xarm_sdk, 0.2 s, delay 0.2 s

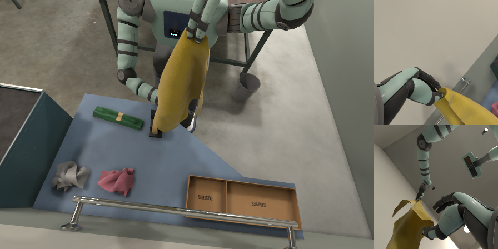R 472 20 390, 78 -8 62, -62 6 79, 45, tips 13 11 104, 18 68 105, 3 69 105. L 551 39 694, 28 -26 -92, -91 25 -34, 0, tips 14 -35 103, 18 -47 105, 3 -47 104. Base. Camera 810 32 875, -44 5 -90, -11 99 11
right.set_servo_cartesian([471.7, 19.6, 390.2, 51.8, -0.2, 84.6])
right.set_gripper_position(474)
right.move_thumb(12.8, 10.9, 104.1)
right.move_index(17.8, 68.5, 105.2)
right.move_middle(3.1, 68.5, 105.4)
left.set_servo_cartesian([551.4, 39.3, 694.5, -159.6, -9.5, -108.7])
left.set_gripper_position(0)
left.move_thumb(13.5, -34.8, 103.3)
left.move_index(18.1, -47.4, 104.9)
left.move_middle(3.1, -46.7, 104.4)
base.move(0.0, 0.0, 0.0)

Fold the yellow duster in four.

right.set_servo_cartesian([471.5, 18.6, 390.2, 52.0, -0.2, 84.6])
right.set_gripper_position(478)
right.move_thumb(12.9, 11.2, 104.1)
right.move_index(17.8, 68.7, 105.2)
right.move_middle(3.2, 68.2, 105.4)
left.set_servo_cartesian([551.6, 38.1, 693.9, -159.6, -9.5, -108.7])
left.move_thumb(14.6, -44.3, 99.7)
left.move_index(17.4, -39.6, 101.9)
left.move_middle(3.3, -44.5, 103.3)
